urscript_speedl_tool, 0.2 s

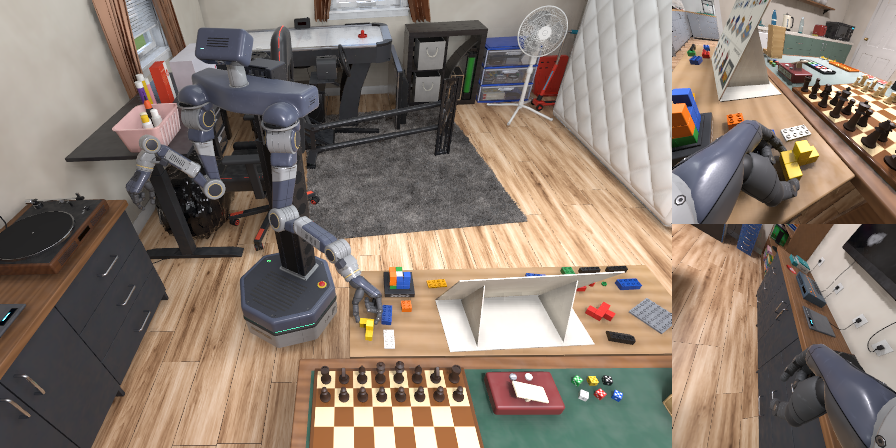R -792 859 1207, 0 100 0, -53 0 -85, 16, tips 15 25 124, 15 69 125, 7 43 74, -10 40 66, -21 39 60. L 43 1001 732, -12 71 -70, -99 0 17, 25, tips 15 -19 124, 15 -74 125, 6 -44 73, -10 -40 65, -21 -39 59. Base. Camera 1021, -3 64 77, 100 5 0

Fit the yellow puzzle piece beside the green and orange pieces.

speedl(in_tool([0.000, 0.000, 0.000, 0.00, 0.00, 0.00]), a=5) # right
rq_move(212) # right
set_thumb([0.000, 0.000, 0.000]) # right
set_index([0.000, 0.000, 0.000]) # right
set_middle([0.000, 0.000, 0.000]) # right
set_ring([0.000, 0.000, 0.000]) # right
set_little([0.000, 0.000, 0.000]) # right
speedl(in_tool([0.040, -0.003, -0.039, 0.00, 0.00, 0.00]), a=5) # left
rq_move(229) # left
set_thumb([0.000, -0.006, -0.001]) # left
set_index([0.000, 0.014, -0.002]) # left
set_middle([0.000, 0.000, -0.009]) # left
set_ring([0.000, 0.000, -0.006]) # left
set_little([0.003, -0.003, -0.006]) # left
set_base([0.000, 0.000, 0.00])
